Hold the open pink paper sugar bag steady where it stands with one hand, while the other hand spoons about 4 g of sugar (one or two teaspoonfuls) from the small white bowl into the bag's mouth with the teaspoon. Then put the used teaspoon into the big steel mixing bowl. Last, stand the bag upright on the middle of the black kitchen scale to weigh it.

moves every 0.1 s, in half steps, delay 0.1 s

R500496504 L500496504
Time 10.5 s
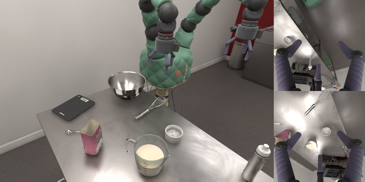C532 R533587438500600500579500561102e511491516 L630578460500600500579500561102e627506547

R500500504 L500500504
R500510504e502516494 L500510504e500518494
R500524504e502530494 L500524504e500532496
R500540504e502544494 L502540504e500548496
R502550502e502550492 L502552504e502554494
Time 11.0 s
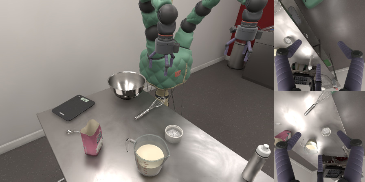C532 R533589439500600500579500561102e511493516 L630580460500600500579500561102e627508547

R502556502e502554490 L502556504e502556494
R500554504e502554492 L500556504e500556494
R500548504e502552496 L500548502e500554496
R500542504e500548496 L500542504e500550496
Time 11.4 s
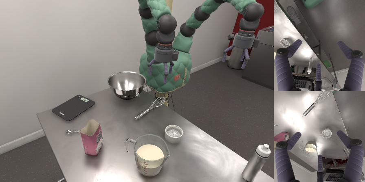C532 R533599438500600500579500561102e511502516 L630589460500600500579500561102e627516547

R500542504e500550496 L500542504e500552496
R500546504e502554494 L500548504e500556496
R500548502e502556494 L500550502e500558496
R500548502e502554494 L500550504e500558496
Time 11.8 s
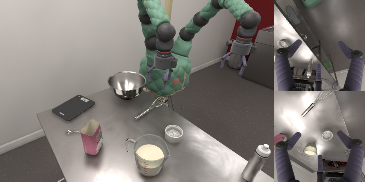C532 R533607439500600500579500561102e511510516 L630598460500600500579500561102e627525547

R500546504e502554496 L500546504e500556496
R502548504e502554494 L500548504e500556496
R502548504e502554494 L500546504e500556496
R502550502e502554494 L500550504e500558496
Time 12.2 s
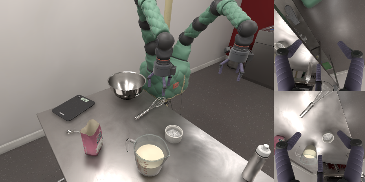C532 R533616439500600500579500561102e511519516 L630607460500600500579500561102e627534547

R500548502e502554496 L500548502e500556496
R500540502e500550498 L500540502e500552496
R500528504e500544500 L500528504e498548496
R500514504e500528500 L500516504
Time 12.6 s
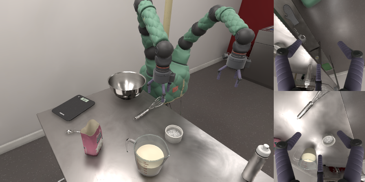C532 R533625438500600500579500561102e511528516 L630615460500600500579500561102e627542547

hold
hold
hold
hold
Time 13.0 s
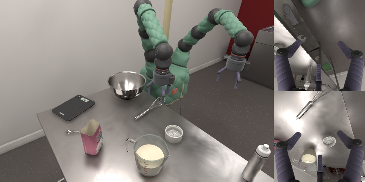C532 R533627438500600500579500561102e511531516 L630617460500600500579500561102e627546547

R480502499500500500495 L486500500500496506500
R456508495500502502485 L468502497498494512493
R422514488 L442506491497488522500
R398520483500504504475 L422510486495486530488
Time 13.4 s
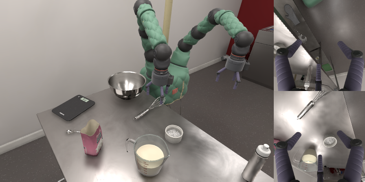C532 R530627438500600500579500561102e510532516 L628618459497600500578502562102e627546547

R382524479 L412512484495482534500
R378526479498504504473 L408512484495482536484
R378524479498504504500 L408510484495482538500
R378524481498504506490 L408510484495482538495
